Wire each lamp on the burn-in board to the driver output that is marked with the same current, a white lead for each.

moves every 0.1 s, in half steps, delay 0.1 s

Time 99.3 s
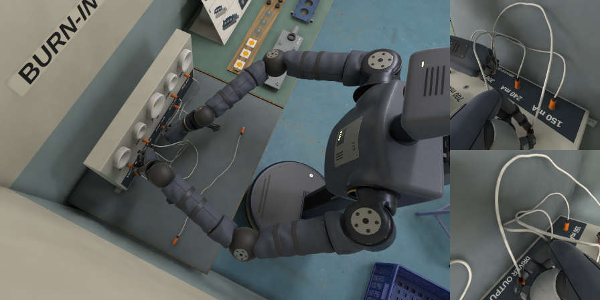C571 R457763363439557554461538416000t516537624i516557625m506543568r490540561l479539555e555705404 L435741317415552503463445425000t516464623i517444625m506456567r490460560l479460554e526712253

R485504507535502484500 L485498499535500486500
R485504507535500484500m500500497r500501497l500501498 L487498498535500486500m500500497l500499498
R486502509530500488500 L487498498530500488500r499499499
R487500511508502497500 L488500502506500498500
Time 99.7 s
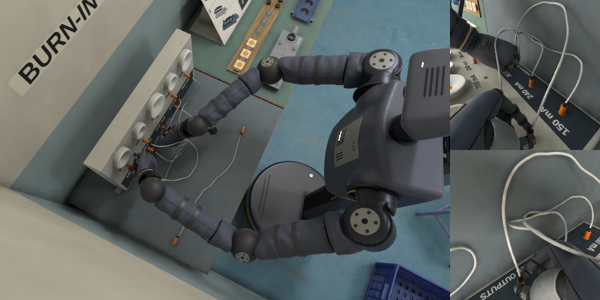C571 R456764363445549568467561428000t517537624i516557625m506543565r490540558l478540553e549701393 L434741317421559517458470414000t515464623i516444625m506456564r490459557l478459552e527713252

R489500516482502510500m500501498r500501499l500501499e509498533 L489502506480500511500m500499499r499499499l500499499
R489498518470500517500 L490502508467498515500
R489498518467500515500 L488504508465498516500
R491500516467500515500m500501499r500501499l500501499 L490506508466500518500
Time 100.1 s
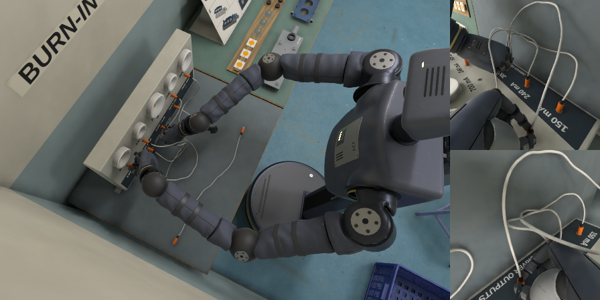C571 R456763363442554561463549421000t517537624i516558625m506544563r490541557l478541552e550701397 L434741317418556509461456419000t516464624i516444625m507455563r490458556l478458551e526712252

R491500516468500517500 L489506506468500517500
R492500515470502517500 L487504504470500517500
R492500515475502513500r499502499 L487504504473500513500
R491502511495500504500 L486502503493500504500
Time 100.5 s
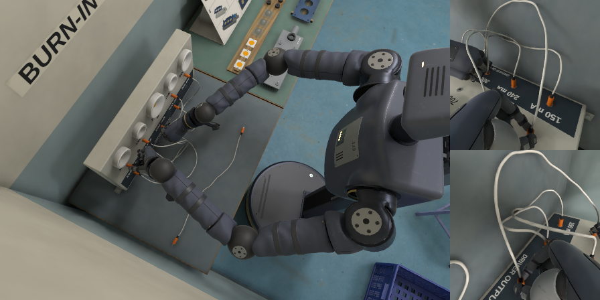C571 R456763364436560548458525413000t516537624i516558625m506545562r490542556l478542551e556706406 L434741317412547498467434432000t518464624i516444625m507455563r490458556l478458551e525711254

R490502508515500495500 L485500501515498495500t500472487r500499499
R490502508516502492500 L487500498517498494500
hold
hold
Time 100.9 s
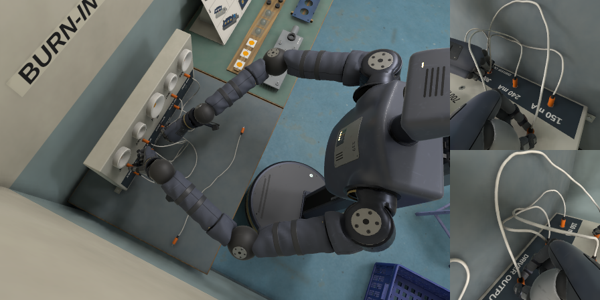C571 R456763364437559551459531414000t516537624i516557625m506545562r490543556l478542551e556705405 L434741317413549500466439429000t517464623i516444625m507455563r490457556l478458551e525711254

R496502506i506472486 L492500501t500479491i504523489
R498502501t502520492i504479491m500500502r500499502l500499501 L497500499t500493498i501508497
R498500501t500504498i501495498m500498507r500498505l501498505 L499500498t500501500i500499500
R502498499t499492500i499507500m500499507r501496507l501497506 L502500499t500502500i499498500
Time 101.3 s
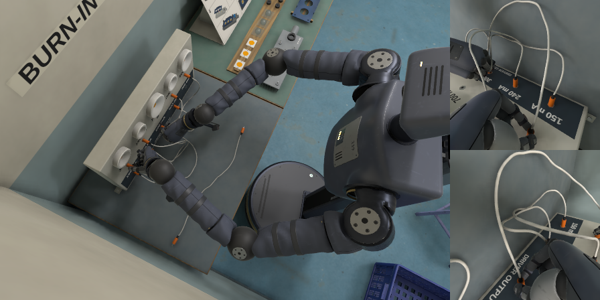C571 R456763364437559551459531414000t516537624i516557625m506545563r490543557l478541551e556705405 L434741317413549500466439429001t517465624i516444625m507455563r490457556l478458551e526712253

R508490493t499490500i499509500m500499509r500498508l501498507 L513492500t500503500i500497500
R520482485501504502500t499490500i499509500m500500507r500499506 L527484497503496501500t500503500i499496500
R535478484499512504500t500495501i500505501m500499506r500501505 L540480487507488502500t499506500i499492500m500500502r500502504l500502504
R545480485497520505500i500501500m499500505r500500504 L544482474510480503500t499504500m500501507r500501503l500501503
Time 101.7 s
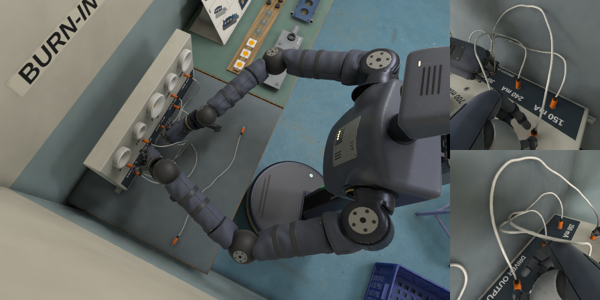C571 R459761362438558553457531415013t515527624i515566625m507543574r490540565l478539559e556706406 L438739317413549498468440427006t516468624i516440625m507455563r490457556l478458551e527713251

R552482485497528505500t501501500i500499500 L545484466514472504500m500501505r500502507l501502506
R556484485498532507500t500501500 L547486463516468505500m500503505r500501504e540538463
R558484485497534510500e512524492 L548488461516468505500m500501504l500500503
R558484485497534510500 L548488461516466505500r500500502l500500502
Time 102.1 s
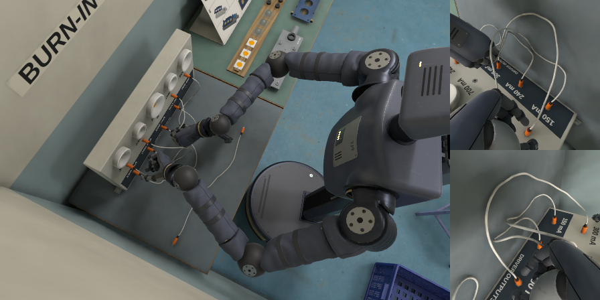C571 R471757359448557564438526426013t515527624i515566625m506543577r490540569l479539559e560711407 L448735309413547485487448416011t516472624i515434626m507457570r490460562l479460557e534719242

R559484486496534508500m500500499r500500499 L545488459516466505500r500500502l500500502
R559488488496534508500 L543494460516468505500m500499502r500500502
R558490491498534507500m501500499r500500498 L537500460516468505500r500500502
R558494495498534507500m501500499r500500498 L535506459516466505500r500500502l501500501
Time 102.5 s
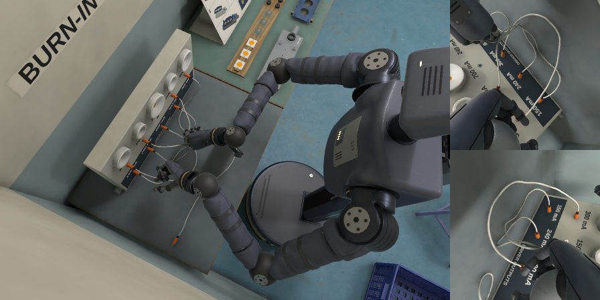C571 R484754356461556573420519443013t515527624i515566625m506543576r490540568l479539559e563716404 L458734299417547470510459409012t516472624i515434626m507457573r490460564l478460559e543726235

R558498497496534508500m501501498 L530512458515466506500m499499501
R557500500498536507500r500500498e507522477 L526518458515466506500l501501501
R556502504498534507500m500501498e507520478 L523524456516468505500
R557506506499534509500e514524480 L519530456516468505500
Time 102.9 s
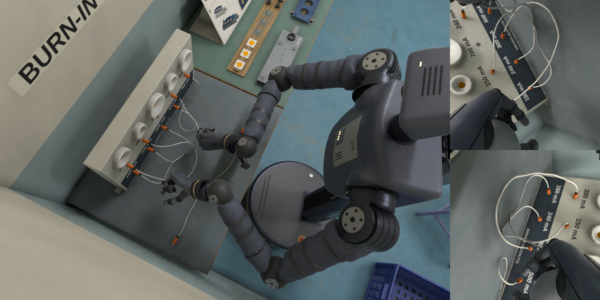C571 R498753356478556580407513466013t515527624i515566625m507544574r490540566l479539559e565722399 L465737289425548455535472411012t516472624i515434626m506456574r490460566l479461560e553732233

R558510510499534509500m499500500e517524482 L514536455516466505500
R557514512496534508500r500500501 L512540456516466505500
R555514513496534508500m500499501e540544474 L512542454515468506500
R555514513496534508500e578576450 L509542453515468506500
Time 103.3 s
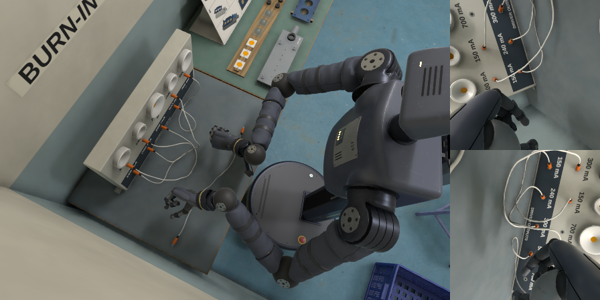C571 R511755359495558582401505490013t515527624i515566625m506544574r490540566l479539559e569727395 L468745278436552444557484420012t516472624i515434626m506456574r490460566l479461560e563738232

R558516514498534507500e603584436 L509542453516468505500
R559516518498534507500e598568433 L512542454516468505500
R554516517498532507500e584548442 L511540456515468506500
R549514515500530506500e571534448 L507536459515470506500
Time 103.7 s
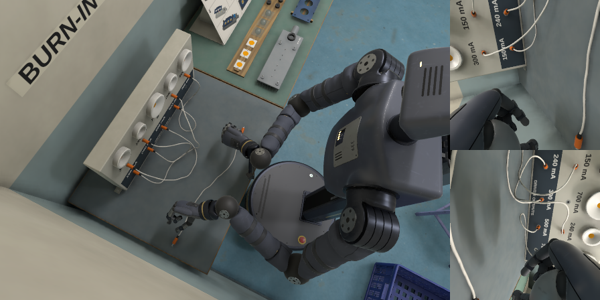C571 R524759362513561578401500516013t515527624i515566625m507543575r490540566l479539559e588743383 L471755267448558437576496435012t516472624i515434626m506456574r490460566l479461560e573743235

R542512513500524506500e554520461 L506530466512476504500
R533510510499518504500e541512471 L506524473510482503500
R516504505501510502500e521506482 L505514484504490501500
L503504495500496500500
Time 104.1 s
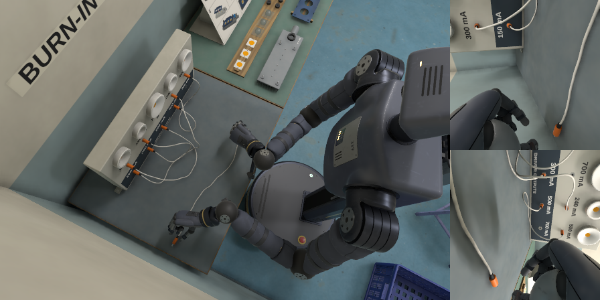C571 R533761364524562575406497533013t515527624i515566625m507543575r490540566l479539559e601748374 L473761260458562434586504448012t516472624i515434626m506456574r490460566l479461560e579746238

hold
R500500500500500500500
hold
hold
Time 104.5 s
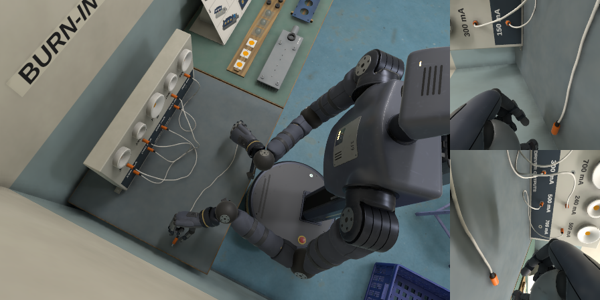C571 R533761365524562575406496533013t515527624i515566625m507543575r490540566l479539559e601749374 L473761260458562433586503449012t516472624i515434626m506456574r490460566l479461560e580746238

R501524504e516504492 L497522497
R501546508e532508487 L494546494
R501550508e528506490 L496552493
R503546508e516504499 L498546494
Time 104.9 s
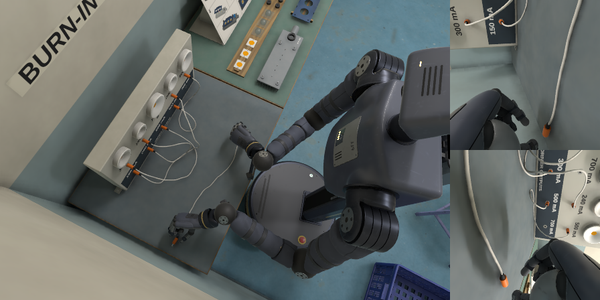C571 R534768366524562575406497533013t515527624i515566625m507543575r490540566l479539559e605749372 L472767259458562433586503449012t516472624i515434626m506456574r490460566l479461560e581746238

R502536506500500500500 L499538496
R501524504 L499526498
R500512500 L500512500
hold
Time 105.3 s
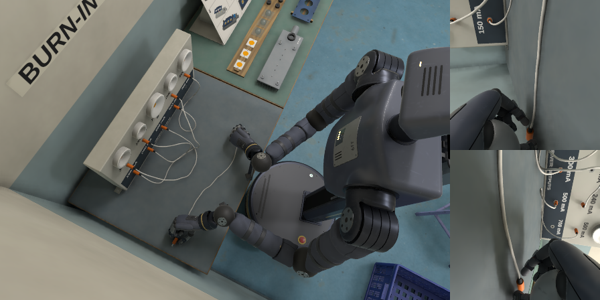C571 R534774367524562575406496534012t513528624i515566625m507543575r490540566l479539559e607750372 L472774259458562433586503449012t514472624i515434626m506456574r490460566l479461560e582747239

Rt503500500 Lt502501501
hold
Rt503504500i500497500 Lt502498501i500505500
Rt503505500i501496500 Lt502496501
Lt502495500i501506500
R501504502t503505500i501494500 Lt502494500i501506500
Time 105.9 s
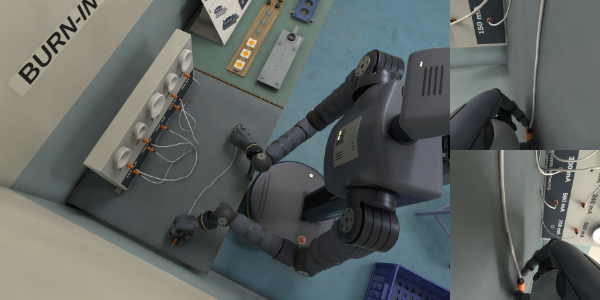C571 R534774366524562575406496533011t513529624i515566626m507543575r490540566l479539559e607750372 L472774259458562433586503449010t513471625i515436626m506456574r490460566l479461560e582747239

Rt502505500 Lt502493500i501506500
Rt502505500i501493500 L499504498500500500500i501507500
Rt502505500i501492499 Lt501494500i501508499
Rt502505500i501491499 Lt501498499
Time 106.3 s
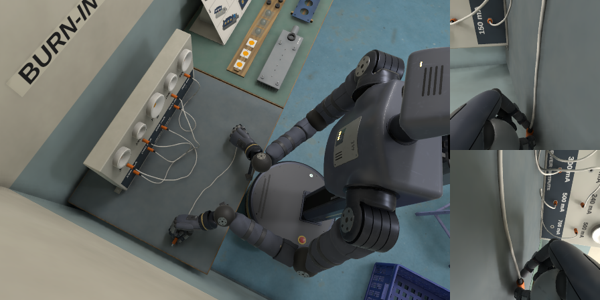C571 R534774366524562575406496533006t513533625i515564626m507543575r490540566l479539559e607750372 L472774259457561434586504449002t514465625i516440627m506456574r490460566l479461560e582747239

Rt502505500i502490499 Lt502493498i502509497r500500499l500500499
Rt502506500 Lt502488496i502513495m501500497r500500497l500500498
Rt502501500i502489499 Lt503485495i503516494l501500497
Rt502506498i502490497m500500499r500500499 Lm500500497r500500497
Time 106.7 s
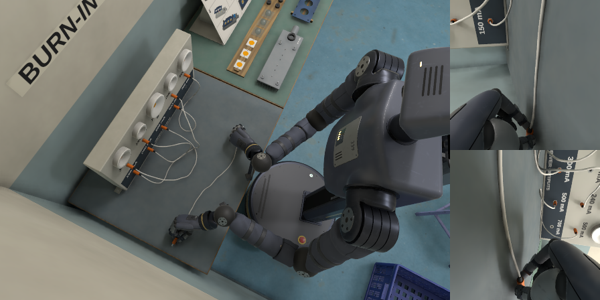C571 R534774367524562575406496533001t514536625i515560627m507543575r490540566l479539559e607750372 L472774259457561434586504449000t514464625i516442626m506456573r490460565l479461559e582747239

Rt502510496i502485495m500500497r500500497l500501498 Li503516494m500500497r500500497l501499497
Rt503515494i503483493l501500497 Lt502486495m500500497
Ri502485494m500500497r500500497l501501497 Lm500500497r500500497l500500498
Rt503516495m500500497r500500497l501501498 Lm500500497r500500497l500500498
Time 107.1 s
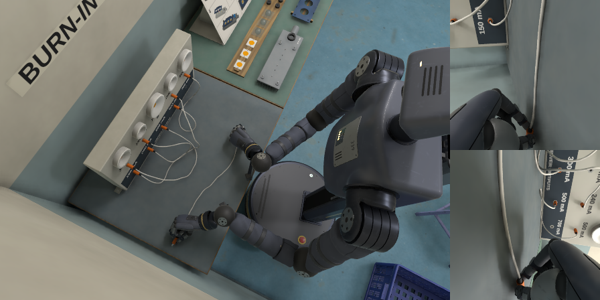C571 R533774367524562575406496533000t513536625i516557627m507543572r490540564l479539557e607750372 L472774259457561434586504449000t514463624i516442626m506456569r490460561l479460556e582747239

Rt502514496i503484494m500500497r500500497l501501498
Lm500500497r500499497l500499498
Rt502513496i503483494m500500497r500500497l500500498
Lm500500497l500499498
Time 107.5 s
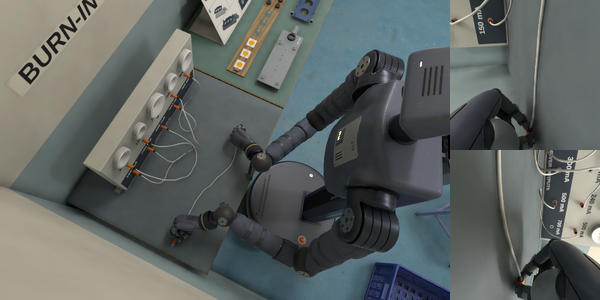C571 R533774367524562575406495533000t514538624i515559627m507544569r490540561l479540555e607750372 L472774259457561434586504449000t514463624i516442626m506456566r490460559l479460553e582747239

Rm500500497r500501497l500500498
Lm500499498r500499499l500499499
R503504501m500500497l500501498 L500502500
R500494500 L501492502
R499482503501498497500m500501498r499501499 L503480508499502498500r499499499
